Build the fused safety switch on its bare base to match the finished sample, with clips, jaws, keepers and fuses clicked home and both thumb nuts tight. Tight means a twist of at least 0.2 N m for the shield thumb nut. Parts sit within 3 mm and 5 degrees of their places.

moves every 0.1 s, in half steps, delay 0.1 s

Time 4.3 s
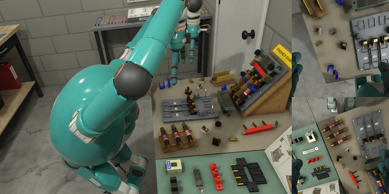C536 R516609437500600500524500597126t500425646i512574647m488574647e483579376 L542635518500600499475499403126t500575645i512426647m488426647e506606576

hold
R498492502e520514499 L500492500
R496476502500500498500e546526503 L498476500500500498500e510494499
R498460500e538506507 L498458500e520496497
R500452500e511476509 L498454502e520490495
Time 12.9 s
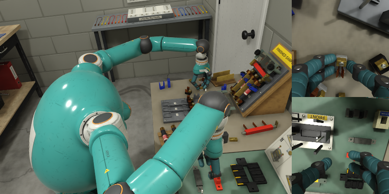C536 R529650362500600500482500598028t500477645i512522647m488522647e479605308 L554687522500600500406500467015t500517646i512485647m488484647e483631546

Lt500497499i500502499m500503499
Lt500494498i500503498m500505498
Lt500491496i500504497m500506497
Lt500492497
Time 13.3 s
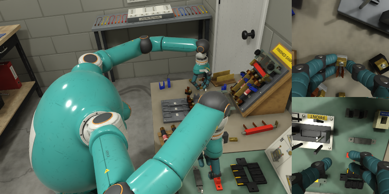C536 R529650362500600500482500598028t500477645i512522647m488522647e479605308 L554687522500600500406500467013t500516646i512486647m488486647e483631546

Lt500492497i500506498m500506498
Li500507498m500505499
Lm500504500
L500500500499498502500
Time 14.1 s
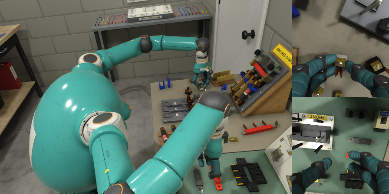C536 R529650362500600500482500598028t500477645i512522647m488522647e479605308 L554685521500600500408500461011t500515645i512486647m488488647e484630546

L505436449504436498500e519462474
L505436445504428498500e521464468
L505442439503426500500e523468462
L505450439503426500500
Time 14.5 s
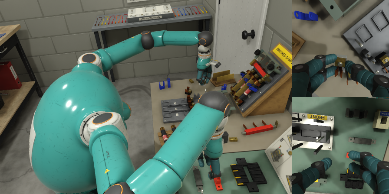C536 R529650362500600500482500598028t500477645i512522647m488522647e479605308 L555672511501600502434503425011t500515645i512486647m488488647e487623541

L505466442504426501500
L505482442504426501500
L505514449504436501500
L504540461503450500500
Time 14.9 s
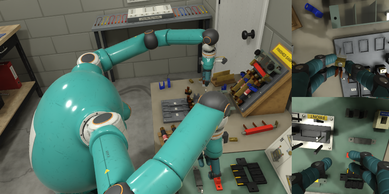C536 R529650362500600500482500598028t500477645i512522647m488522647e479605308 L556665496499600505488505401011t500515645i512486647m488488647e493618531

L501552478501470498500
R500500500 L499546492500488500500
L500528497500496500500
hold
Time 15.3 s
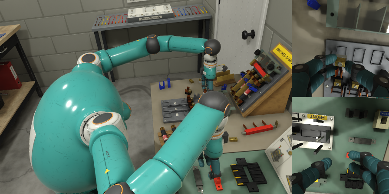C536 R529650362500600500482500598028t500477645i512522647m488522647e479605308 L556674492498600506508506400011t500515645i512486647m488488647e495623528

hold
hold
L499504504504500505500
L500508507507500510500
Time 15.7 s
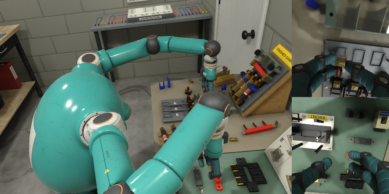C536 R529650362500600500482500598028t500477645i512522647m488522647e479605308 L557675492498600506508506401011t500515645i512486647m488488647e495624528

L501520506
L502530501503500502500e502508494
L500538500e501512498
L500536500
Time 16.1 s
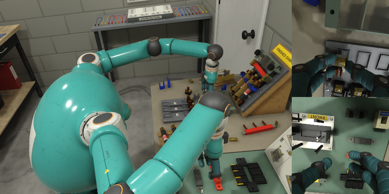C536 R529650362500600500482500598028t500477645i512522647m488522647e479605308 L557680493493599510507510401011t500515645i512486647m488488647e496625525

L499526502
L500514500
L500516500
hold
hold
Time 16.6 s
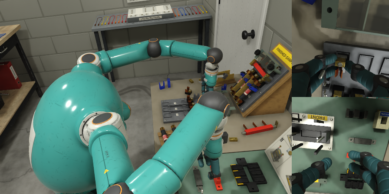C536 R529650362500600500482500598028t500477645i512522647m488522647e479605308 L557683493494599510508511401010t500514645i512486647m488488646e496627525

L500502500
L500492500t500494498i500508497
L500490500
hold
hold
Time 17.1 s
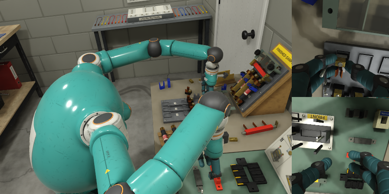C536 R530650362500600500482500598028t500477645i512522647m488522647e479606308 L557682493493599510508510401011t500515645i512486647m488488646e496627525

hold
L503500500
L504500498
L502504497
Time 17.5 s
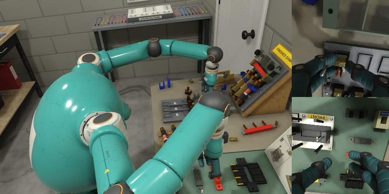C536 R530650362500600500482500598028t500477645i512522647m488522647e479605308 L557681493493599510508510401011t500515645i512486647m488488647e496626525

L501510498
L500512500
L500510500
hold
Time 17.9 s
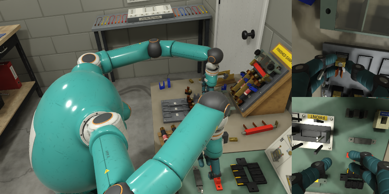C536 R529650362500600500482500598028t500477645i512522647m488522647e479605308 L557683493493599510508510401011t500515645i512487647m488488646e496627524

Lt500496499i500506498m500501500
Lm500501499
hold
L500504500t500494498i500507497m500502499
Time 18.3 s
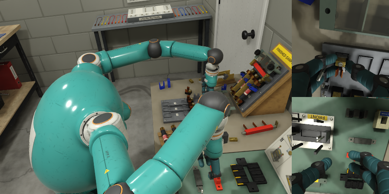C536 R529650362500600500482500598028t500477645i512522647m488522647e479605308 L557683493493599510508510401011t500515645i512487647m488488646e496628524

L500508500t500491496i500509496m500505498
L500514500t500490496i500510496m500506498
L500520500t500488495i500511495m500507497
L498526499t500488495i500513495m500509497
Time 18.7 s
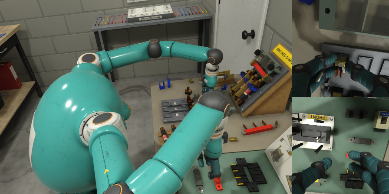C536 R529650362500600500482500598028t500477645i512522647m488522647e479605308 L557684493494599510508510401010t500514645i512487646m488488646e496628524

L497532500t500487495
L497536500t500487495i500512496m500511497
L497538500
L497540500
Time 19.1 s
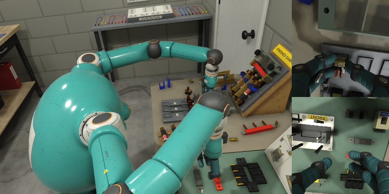C536 R529650361500600500482500598028t500477645i512522647m488522647e479605308 L557684492494599510508511401010t500513644i512486646m488487645e496628524

hold
L497538500
L499528502
L499518502
L499508502
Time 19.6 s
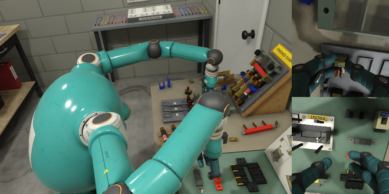C536 R529651361500600500482500598028t500477645i512522647m488522647e479605308 L557684492494599510508511401010t500513644i512486646m488487645e496628524

L499500502
L500498500
L500498500
L500498500
Lt500491496i500508497m500507497
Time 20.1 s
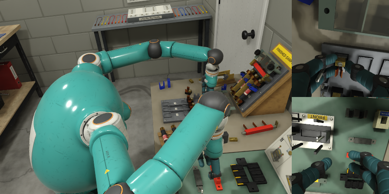C536 R530650362500600500482500598028t500477645i512522647m488522647e479606308 L557684492493599510508510401010t500514645i512487647m488488646e496628524

Lt500489495i500509496m500508497
Lt500488495i500510496m500509497
Lt500490496i500508497m500507497
Lt500497499i500503499m500502499
Lt500501500i500499500m500499500
Lt500502500i500498500m500498500
Lt500502500i500498500m500497500
hold
L500498500
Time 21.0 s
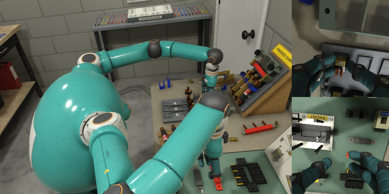C536 R529650362500600500482500598028t500477645i512522647m488522647e479605308 L557683492493599510508510401015t500517645i512484647m488486646e496628524

L500480500
L500458500
L502434501t500499500e499460494
L501426506500502500500t500501500i500498500m500498500e498454496
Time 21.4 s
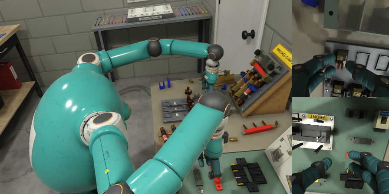C536 R529650362500600500482500598028t500477645i512522647m488522647e479605308 L557677492493599510508510401016t500517645i512484647m488485646e496626524

L502444528498510499500t500502500i500497500m500497500
L500480554496520499500
L503502588494532498500t500502500m500498500
L503514611492540497500
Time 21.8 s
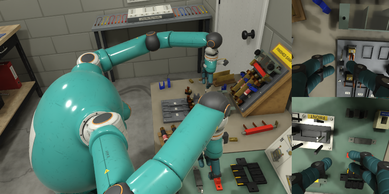C536 R529650362500600500482500598028t500477645i512522647m488522647e479605308 L557668500495600508497508400020t500519645i512481647m488482646e494619527

L504522624491544499500t500501500
L503528626491546499500
L503532618491544499500e470512545
L503534606494538498500
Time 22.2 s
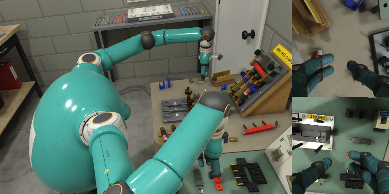C536 R529650362500600500482500598028t500477645i512522647m488522647e479605308 L558673527499600503465502406022t500520645i512481647m488482646e487623541

L503532574496528499500
L501530543497518500500
L502518518498508499500
hold
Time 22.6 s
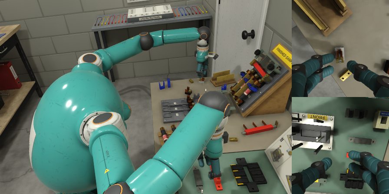C536 R529650362500600500482500598028t500477645i512522647m488522647e479605308 L558679541499600500449499414022t500520645i512481647m488481646e484626545

hold
hold
L500510500
L498522499
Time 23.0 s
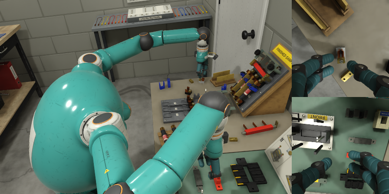C536 R529650362500600500482500598028t500477645i512522647m488522647e479605308 L558679541500600500449500414022t500520645i512481647m488481646e484626545

L500530497
L501532498
L500526500
L500514500
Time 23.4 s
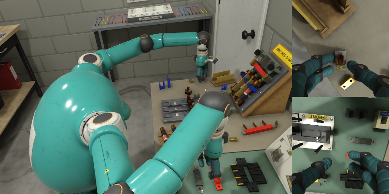C536 R529650362500600500482500598028t500477645i512522647m488522647e479605308 L558686541500600500449500414022t500520645i512481647m488481646e484629545

L500504500
hold
Lt500496500i500505499m500503500
Lt500495500i500506499m500504500
Lm500504500
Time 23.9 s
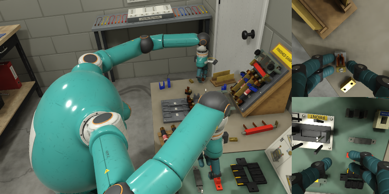C536 R529650362500600500482500598028t500477645i512522647m488522647e479605308 L558687541500600500449500414018t500518645i512483647m488483646e484630545

Lt500495500i500505500m500504500
Lt500501500i500499500m500504500
Lt500499500i500501500m500500501
L500502500502500501500t500496498i500503499m500502499
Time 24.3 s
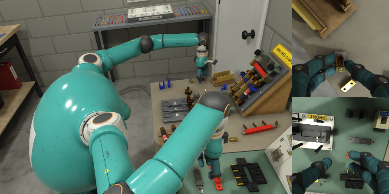C536 R529650362500600500482500598028t500477645i512522647m488522647e479605308 L558687541500600500449500414013t500516646i512486647m488486647e484630545

Lt500492497i500505498m500504498
Lt500491497i500506498m500505498
Lm500505498
Lt500493498m500506498
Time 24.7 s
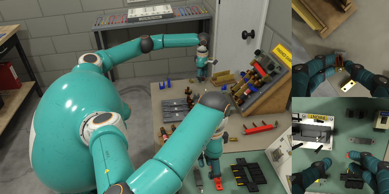C536 R529650362500600500482500598028t500477645i512522647m488522647e479605308 L558687541500600500449500414011t500514645i512487646m488486647e484630545

hold
hold
L500484497500502500500
L500464493500508500500
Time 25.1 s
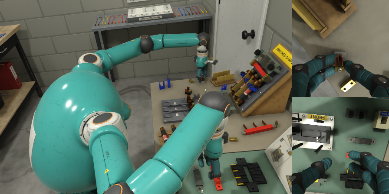C536 R529650362500600500482500598028t500477645i512522647m488522647e479605308 L558687541500600500449500414011t500514645i512487646m488486647e484630545

L501442478501524498500
L500434463500540500500
L499440450500556500500e504466491
L499454440501568498500e504472491
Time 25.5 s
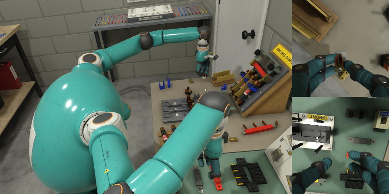C536 R529650362500600500482500598028t500477645i512522647m488522647e479605308 L558674535500600501431501427011t500514645i512487646m488485647e484625545

L498466434501572498500e505482489
L498472434500572500500e509488484
L498482434500572500500e509492484
L501484434500572497500
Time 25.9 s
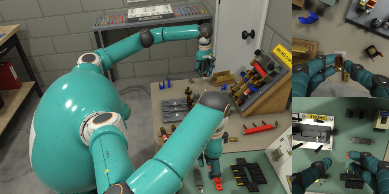C536 R529650362500600500482500598028t500477645i512522647m488522647e479605308 L558668523502600501406502466011t500514645i512487646m488485647e486621542

L498490434498572499500
L498494434498572499500
L498496434498572499500
L500498436498572499500
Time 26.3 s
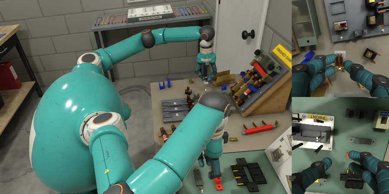C536 R529650362500600500482500598028t500477645i512522647m488522647e479605308 L558666509503600500402503519011t500514645i512487646m488485647e488620538

L499500437498572499500
L498504434497572498500e512498477
L498506434497572498500
L498508434498572499500
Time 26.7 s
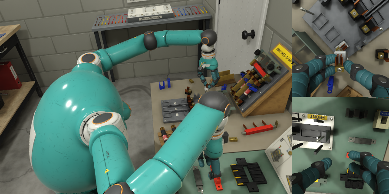C536 R530650362500600500482500598028t500477645i512522647m488522647e479605308 L558666493504600496431505572011t500514645i512487646m488485647e492620533

L500512436498572499500t500494498m500507497
L499514437498572499500
L498520442498566499500
L499524447498558499500
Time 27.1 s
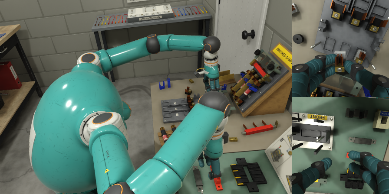C536 R530650362500600500482500598028t500477645i512522647m488522647e479605308 L557669479502600494477506597011t500514645i512487646m488486646e495622526

L500524463497542500500
L501522478497526500500
L501514491498512499500
L500506497
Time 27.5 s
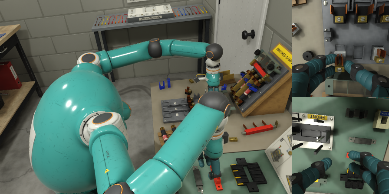C536 R530650362500600500482500598028t500477645i512522647m488522647e479605308 L557674472500600492504508600011t500514645i512487646m488486646e498626520

hold
hold
L503502500
L504506498
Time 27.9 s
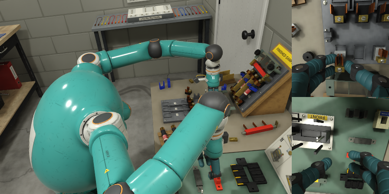C536 R529650362500600500482500598028t500477645i512522647m488522647e479605308 L557674472501600492505508600011t500514645i512487646m488486646e498626520

L502520497
L501532498
L498538499e500512503
L500536500
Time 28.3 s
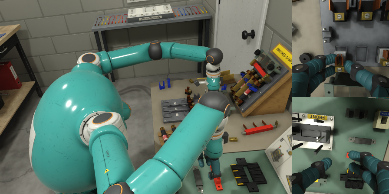C536 R529650362500600500482500598028t500477645i512522647m488522647e479605308 L558679471501600492505508600011t500514645i512487646m488486646e498628520

L500524500
L500512500
L500504500
hold
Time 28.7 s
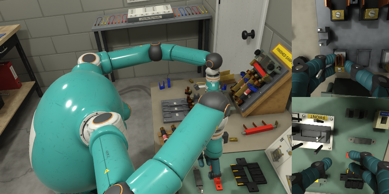C536 R529650362500600500482500598028t500477645i512522647m488522647e479605308 L558683471501600492505508600011t500514645i512487646m488486646e498630520

hold
L500508500t500490496i500507498m500510496
L499514502t500487494i500509497m500512495
L499520502m500513495
L499526502502500501500t500487494i500510496
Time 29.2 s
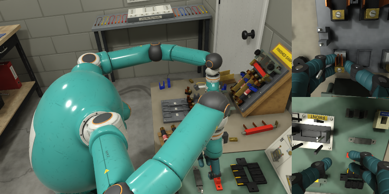C536 R529650362500600500482500598028t500477645i512522647m488522647e479605308 L558683471501600492505508600010t500513645i512487646m488486646e498630520

L499532502i500510497
L498536503t500486495i500511497m500512496
L498538503
L498540503
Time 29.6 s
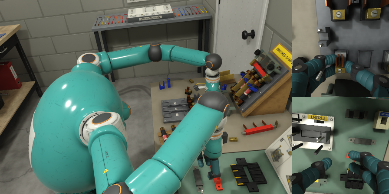C536 R529650362500600500482500598028t500477645i512522647m488522647e479605308 L558684471501600492505508600010t500514645i512487645m488487646e498631520

hold
L498538503
L498528503
L499518502
L500508503
L500500503
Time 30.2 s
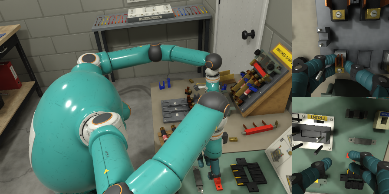C536 R529651362500600500482500598028t500477645i512522647m488522647e479605308 L558684471501600492504508600010t500513645i512487645m488486646e498631520

L502498501
L500498500
hold
hold
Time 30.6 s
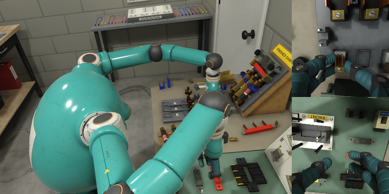C536 R529650362500600500482500598028t500477645i512522647m488522647e479605308 L558683471500600492505508600010t500513645i512487646m488486647e498631520

Lt500493497i500506498m500506498
Lt500501500i500501500m500501500
Lt500502500i500498500m500499500
Lt500503500i500497500m500497500
Li500496500
hold
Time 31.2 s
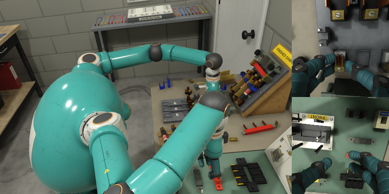C536 R529650362500600500482500598028t500477645i512522647m488522647e479605308 L558683471501600493505507600015t500516646i512485647m488483647e498630520

Lt500502500i500499500
hold
L500490500m500501500
L500472500
L500448500
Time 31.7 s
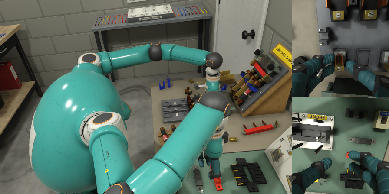C536 R529650362500600500482500598028t500477645i512522647m488522647e479605308 L558682471501600493505507600018t500518646i512483647m488482647e498630520

L501428498500502500500
L497426488500512500500t500502500i500498500m500498500
L488448469502526501500
L479478448504542501500m500498499e507478466
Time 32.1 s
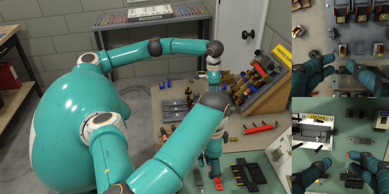C536 R529650362500600500482500598028t500477645i512522647m488522647e479605308 L557667469500600493511507599020t500519646i512483647m488482647e498623519

L472502430506558499500
L468522422506568499500
L465538418506570499500
L468542422504566498500
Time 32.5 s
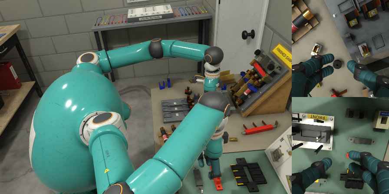C536 R529650362500600500482500598028t500477645i512522647m488522647e479605308 L552668457499600497546504589022t500520646i512481647m488481646e500621510

L470542432502558497500
L478538449501546498500
L485532467501530498500
L493522483500516500500
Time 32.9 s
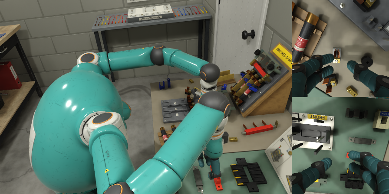C536 R529650362500600500482500598028t500477645i512522647m488522647e479605308 L545677441499600500581500559022t500520646i512481647m488481646e502626501

L497508493500506500500
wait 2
L500500500
L500502500
L498512499
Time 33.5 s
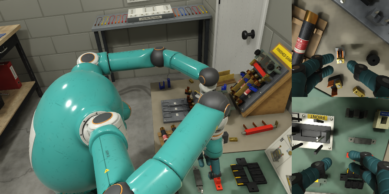C536 R529650362500600500482500598028t500477645i512522647m488522647e479605308 L545679440500600501584500555022t500520646i512481647m488481646e502627500

L498522499497500500500e500506507
L500530500
L500532500
L498526499
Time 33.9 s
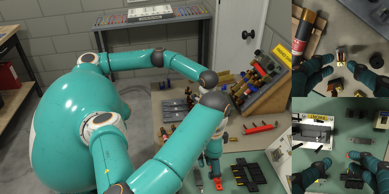C536 R529650362500600500482500598028t500477645i512522647m488522647e479605308 L545683440500600499584501555022t500520646i512481647m488481646e502629501

L500516500
hold
L500502500
Lt500495500i500504500m500503500
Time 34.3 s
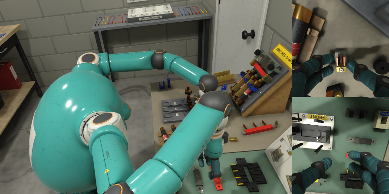C536 R529650362500600500482500598028t500477645i512522647m488522647e479605308 L545687440500600499584501555022t500520646i512481647m488481646e502631501

Lt500494500i500505500m500504500
Lt500494500i500505500m500504500
Lt500494500i500505500m500504501
Lt500500499i500500499m500504500
